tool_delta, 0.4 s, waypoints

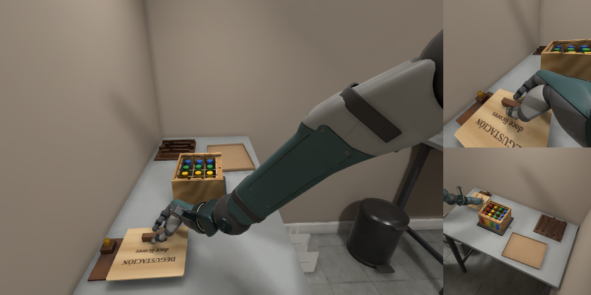R -164 408 382, -72 67 -17, -22 0 97, 12, tips 15 28 125, 16 66 125, 7 44 74. Base. Camera 1254, 0 42 91, 100 1 0

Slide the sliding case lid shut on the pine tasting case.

R495500504500500500488t500509500i500491500m500500500 B500500500
